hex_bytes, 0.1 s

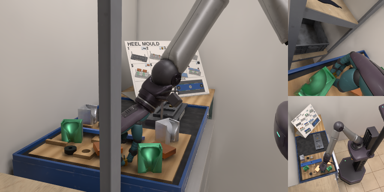R -39 330 646, 0 100 1, -93 1 -38, 7, tips 15 36 124, 24 58 126, 6 59 125, -10 40 64, -21 39 57. Base. Camera 357, 1 25 97, 100 -3 0

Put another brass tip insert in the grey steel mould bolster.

801802781800800800FFF80C7F67FA8008008008008008008017FF7F08067F37F0800800800
